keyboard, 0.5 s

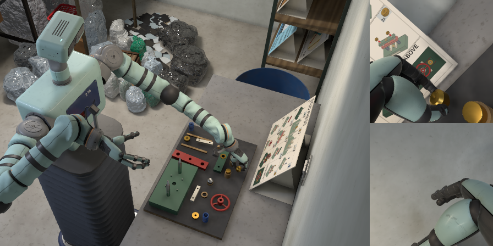R -112 946 738, 90 28 34, 33 9 -94, 81, tips 13 -10 103, 18 89 104, 3 90 105. L 256 1539 1092, 0 100 0, -91 0 40, 10, tips 12 -23 104, 13 -55 105, 5 -37 57. Base. Camera 1608, 1 75 66, 100 -1 0

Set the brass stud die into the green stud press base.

L> a74 r38 s55 e9 x10 thumb 1 -1 -1 middle 0 0 -3
